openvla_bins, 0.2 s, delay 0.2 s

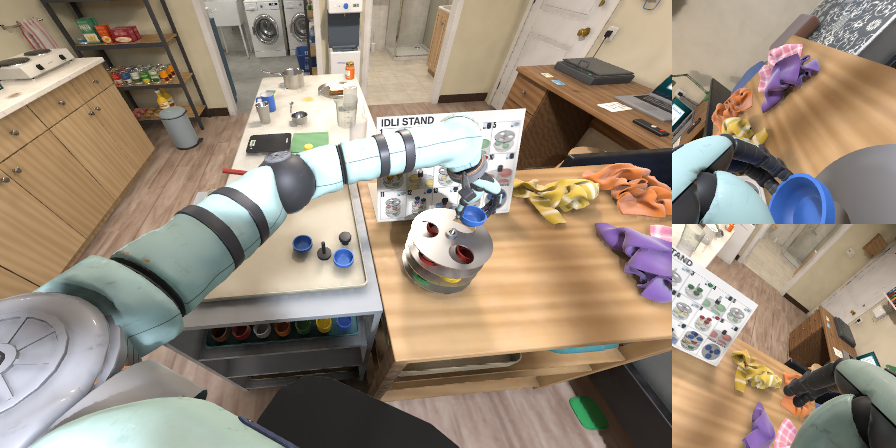R 477 -69 112, 2 67 74, 37 -70 61, 81, tips 13 -10 103, 18 89 104, 3 89 105. L 299 -24 544, 2 67 74, -99 14 -10, 49, tips 13 -10 104, 20 -72 106, 5 -72 106. Base. Head 22 45. Camera 578, -2 -67 -74

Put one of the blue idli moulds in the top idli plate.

128 128 128 128 128 128 255 128 128 128 128 128 128 128 128 128 126 133 136 128 128 128 109 128 128 128 128 128 128 128 128 128 128 128 128 128 128
